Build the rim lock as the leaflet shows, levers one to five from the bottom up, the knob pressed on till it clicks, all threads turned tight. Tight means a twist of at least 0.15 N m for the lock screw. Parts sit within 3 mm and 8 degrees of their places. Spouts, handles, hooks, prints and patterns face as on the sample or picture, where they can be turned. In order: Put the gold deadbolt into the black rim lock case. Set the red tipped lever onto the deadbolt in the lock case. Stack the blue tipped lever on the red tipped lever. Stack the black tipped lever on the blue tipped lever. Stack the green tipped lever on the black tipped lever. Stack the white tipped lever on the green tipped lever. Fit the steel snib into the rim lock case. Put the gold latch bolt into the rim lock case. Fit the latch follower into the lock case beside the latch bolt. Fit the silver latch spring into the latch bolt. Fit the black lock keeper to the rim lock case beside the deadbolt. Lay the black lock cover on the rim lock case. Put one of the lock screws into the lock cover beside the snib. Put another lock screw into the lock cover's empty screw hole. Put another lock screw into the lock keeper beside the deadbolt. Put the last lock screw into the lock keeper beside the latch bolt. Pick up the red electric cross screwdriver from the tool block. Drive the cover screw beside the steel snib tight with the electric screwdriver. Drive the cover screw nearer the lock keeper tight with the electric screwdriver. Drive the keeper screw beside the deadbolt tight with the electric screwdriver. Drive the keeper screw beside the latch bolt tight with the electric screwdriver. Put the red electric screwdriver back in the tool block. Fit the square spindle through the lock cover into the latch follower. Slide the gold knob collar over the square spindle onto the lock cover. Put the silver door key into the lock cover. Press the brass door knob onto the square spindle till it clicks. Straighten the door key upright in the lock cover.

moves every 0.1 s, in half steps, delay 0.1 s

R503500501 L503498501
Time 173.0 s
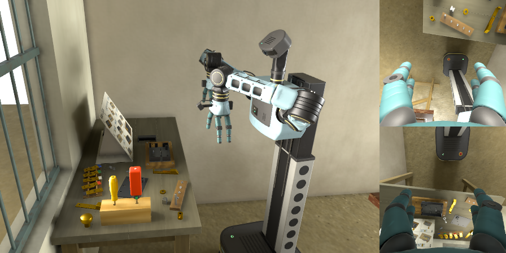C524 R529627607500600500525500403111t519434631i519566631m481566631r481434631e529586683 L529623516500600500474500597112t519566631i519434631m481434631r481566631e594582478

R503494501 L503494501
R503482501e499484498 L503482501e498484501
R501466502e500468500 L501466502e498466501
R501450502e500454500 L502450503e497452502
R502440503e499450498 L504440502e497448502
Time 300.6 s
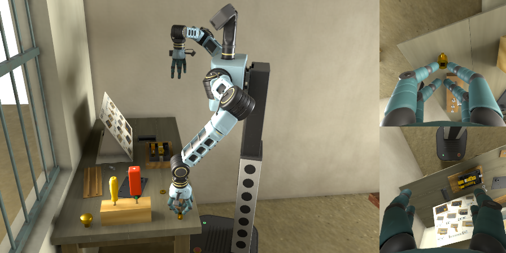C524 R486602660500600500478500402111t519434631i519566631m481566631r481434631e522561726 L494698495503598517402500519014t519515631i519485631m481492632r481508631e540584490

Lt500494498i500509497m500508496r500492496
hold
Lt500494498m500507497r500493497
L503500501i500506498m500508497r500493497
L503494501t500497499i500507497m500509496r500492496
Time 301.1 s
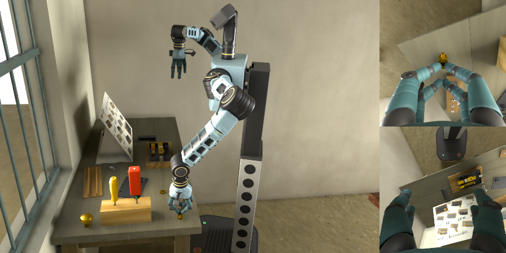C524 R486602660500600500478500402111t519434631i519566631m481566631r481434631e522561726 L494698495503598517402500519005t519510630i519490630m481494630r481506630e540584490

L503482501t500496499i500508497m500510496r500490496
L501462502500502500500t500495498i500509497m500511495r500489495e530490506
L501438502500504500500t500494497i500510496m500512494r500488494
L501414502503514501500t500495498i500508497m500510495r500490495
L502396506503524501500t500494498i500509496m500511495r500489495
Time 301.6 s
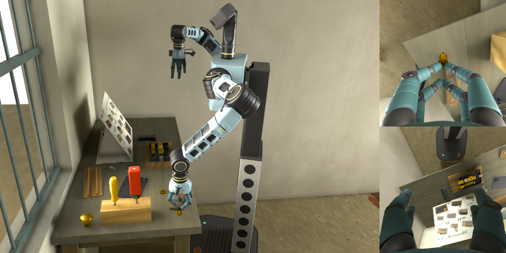C524 R486602660500600500478500402111t519434631i519566631m481566631r481434631e522561726 L494689495504598517402500522004t519511630i519490630m481494630r481506630e547581491

L495392525503534498500t500493497i500512494m500513493r500487493e538468518
L485402550503540498500t500491496i500514493m500516491r500484492e520478513
L474434581505542497500t500490495i500516492m500518490r500482490e493492500
L466464606505540497500t500489495i500518491m500519489r500481489e461506487
L460486619505538497500t500488494i500519490m500520488r500480488e436516479
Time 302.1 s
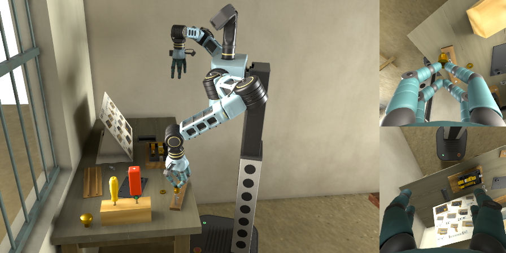C524 R487602660500600500478500402111t519434631i519566631m481566631r481434631e522561726 L490670508510598518412500548004t519511630i519490630m481495630r481505630e549576493

L461496623503536498500t500487494i500520489m500521488r500479488e424524478
L459498624503534498500i500521489m500522487r500478487e410534480
L461498623503534498500i500521488
L461498623505534497500
L461498623506536498500
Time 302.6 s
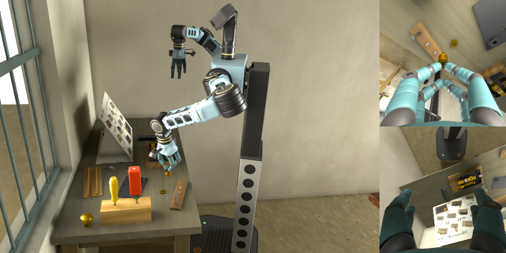C524 R486602660500600500478500402111t519434631i519566631m481566631r481434631e522561726 L481670535517597516429501570004t519511630i519490630m481495630r481505630e529583489

L461498623504536499500
L461498623504534499500
L461502623503534498500
L463506622503534498500
L462514621503534498500
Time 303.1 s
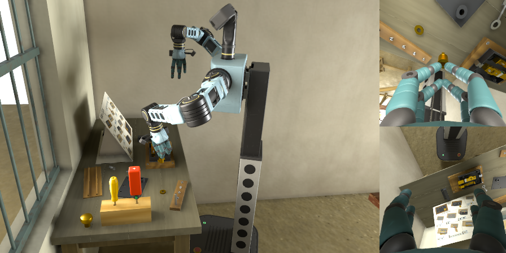C524 R486602660500600500478500402111t519434631i519566631m481566631r481434631e522561726 L471671562524596513451501587004t519511630i519490630m481495630r481505630e500595495

L462524621503534498500e380546583
L462534618503534498500
L463538615502536499500
L464540609502534499500
L467540600502530499500
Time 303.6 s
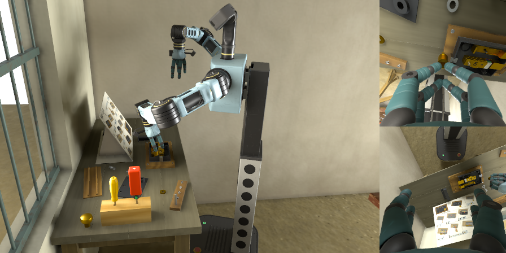C524 R486602660500600500478500402111t519434631i519566631m481566631r481434631e522561726 L462678588529595507476501597004t519511630i519490630m481495630r481505630e475606517

L477542575502522499500
L487542546503514501500
L494536520
L498526504
hold
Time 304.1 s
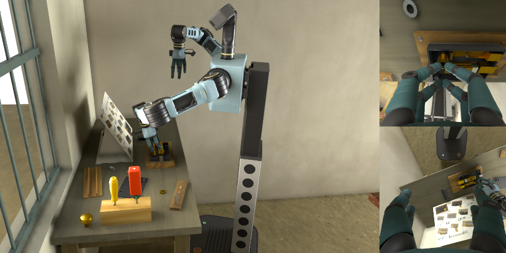C524 R486602660500600500478500402111t519434631i519566631m481566631r481434631e522561726 L459686599531595504487500599004t519511630i519490630m481495630r481505630e470611529

L501506497t500491496i500514493m500515492r500485492
Lt500495499i500508497m500509496r500491496
Lt500495498
hold
Li500508496m500510495
